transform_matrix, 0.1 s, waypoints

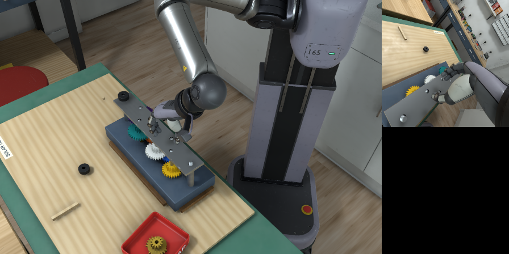R 412 -369 1037, 0 -1 -100, -42 -91 1, 41, tips 12 12 104, 20 66 105, 6 65 105, -9 34 55. Base. Camera 1011 -240 1730, -67 -8 -74, -13 99 1
matrix: 0.907 -0.421 -0.001 0.412 -0.421 -0.907 -0.006 -0.369 0.001 0.006 -1.000 1.037; gripper: 0.041; thumb: 0.012 0.012 0.104; index: 0.020 0.066 0.105; middle: 0.006 0.065 0.105; ring: -0.009 0.034 0.055
base: 0.000 0.000 0.000

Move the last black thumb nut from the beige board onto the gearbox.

matrix: 0.934 -0.357 -0.002 0.412 -0.357 -0.934 -0.005 -0.369 0.000 0.005 -1.000 1.052; gripper: 0.042; thumb: 0.011 0.012 0.105; index: 0.021 0.067 0.105
